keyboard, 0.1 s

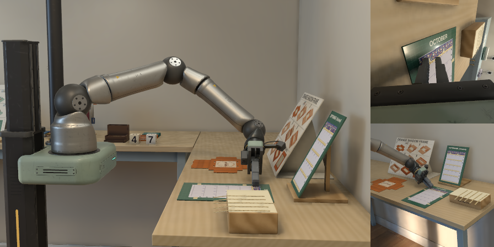R 216 354 1484, -9 59 -80, -6 -81 -58, 12. Camera 1178, 0 12 99, 100 0 0

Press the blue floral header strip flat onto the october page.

-
